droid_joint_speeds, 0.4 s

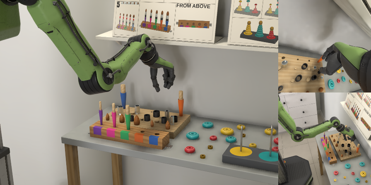R joints 19 17 87 -68 25, 594 -323 167, 6 -3 -100, 90 -43 7, 30, tips 15 24 124, 24 70 125, 6 69 125, -10 40 66. Torso joints 861. Base. Camera -969 -985 707, 85 42 -31, 43 -90 -3

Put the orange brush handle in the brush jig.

[0.47, 0.02, -0.87, 0.44, -0.08, 0.68, 0.000, 0.000, 0.000, 0.000, 0.000, 0.000, 0.000, 0.000, 0.000, 0.000, 0.000, 0.000, 0.000, 0.000, 0.000, 0.000]
